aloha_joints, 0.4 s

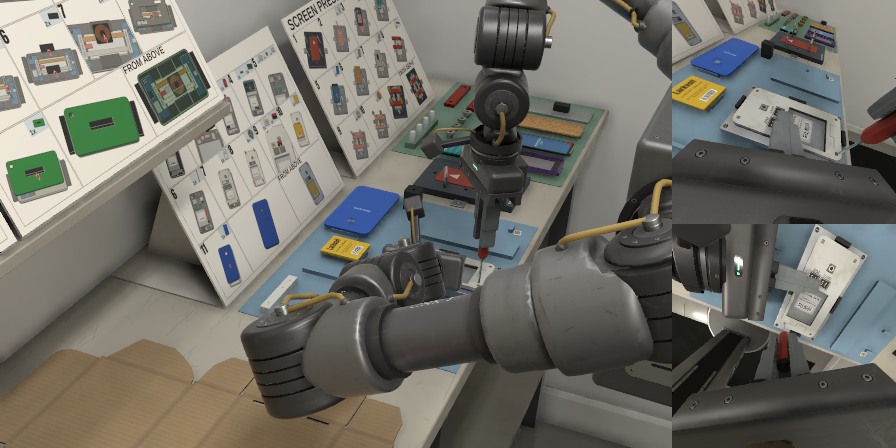R joints 111 28 -114 141 -67 1 -20, 361 -201 105, 0 0 -100, 62 -78 0, 14. L joints 63 7 -99 98 -9 -23 -112, 439 -209 34, 19 -88 -42, -98 -21 0, 0. Torso joints 703. Base. Camera 17 1048 823, 36 -79 -49, -90 -43 4
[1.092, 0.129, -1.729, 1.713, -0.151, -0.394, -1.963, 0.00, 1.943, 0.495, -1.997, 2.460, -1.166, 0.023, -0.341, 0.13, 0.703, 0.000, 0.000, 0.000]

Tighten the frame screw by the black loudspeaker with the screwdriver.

[1.093, 0.125, -1.733, 1.704, -0.163, -0.395, -1.956, 0.00, 1.929, 0.502, -2.001, 2.451, -1.165, 0.018, -0.371, 0.00, 0.703, 0.000, 0.000, 0.000]
